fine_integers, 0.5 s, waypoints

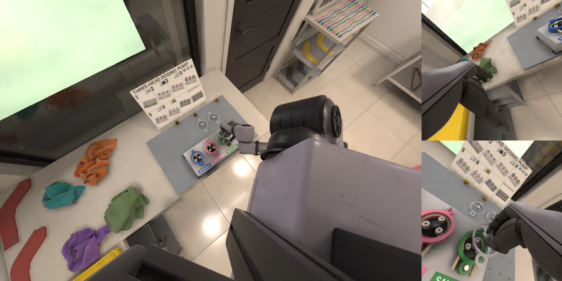R 197 -372 944, 0 0 -100, 80 -60 0, 7, tips 15 35 124, 21 57 125, 5 58 125, -12 43 56, -28 40 51. L 250 240 1022, 0 1 -100, -94 34 0, 96, tips 15 12 123, 26 -105 124, 5 -106 125, -16 -106 122, -40 -102 103. Base. Camera 177 -49 1732, 10 -30 -95, -94 -33 0
19715,-37192,94427,28099,14014,-37,686,1479,3539,12384,2131,5697,12522,500,5753,12497,-1176,4263,5565,-2769,3991,5102,24966,24040,102231,-18017,25720,95,9600,1503,1199,12308,2592,-10543,12444,500,-10620,12530,-1612,-10634,12168,-3972,-10203,10318,0,0,0

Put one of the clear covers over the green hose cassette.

19177,-35256,93330,28174,14011,-26,0,1695,5641,11581,2032,4606,12114,500,4804,12057,-1153,4193,5606,-2728,3918,5160,24973,23997,102227,-18019,25731,72,9600,1500,1195,12310,2592,-10540,12445,500,-10617,12531,-1612,-10633,12168,-3972,-10201,10319,0,-14,3
